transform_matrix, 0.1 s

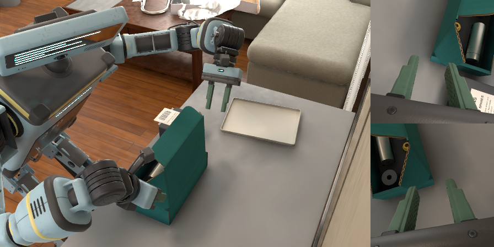R 588 -190 203, 9 62 -78, 99 -9 4, 37. L 584 176 206, 10 -62 -78, -99 -12 -3, 36. Base. Camera 957 -694 949, -37 67 -65, 88 47 -2
right matrix: 0.049 0.995 0.089 0.588 0.775 -0.094 0.625 -0.190 0.630 0.038 -0.776 0.203; gripper: 0.037
left matrix: 0.077 -0.992 0.102 0.584 -0.775 -0.124 -0.620 0.176 0.627 -0.031 -0.778 0.206; gripper: 0.036
base: 0.000 0.000 0.000

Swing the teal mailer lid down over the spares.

right matrix: -0.029 0.999 0.039 0.594 0.748 -0.004 0.664 -0.182 0.663 0.048 -0.747 0.187; gripper: 0.048
left matrix: -0.001 -0.999 0.050 0.591 -0.752 -0.033 -0.658 0.167 0.659 -0.038 -0.751 0.190; gripper: 0.048
